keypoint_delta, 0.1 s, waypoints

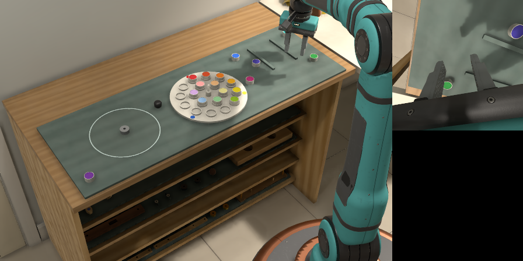R 300 1023 1445, -1 100 0, -92 -1 38, 40. Camera 1123, -1 69 72, 100 2 0

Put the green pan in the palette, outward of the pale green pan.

R540500534503500502501501498
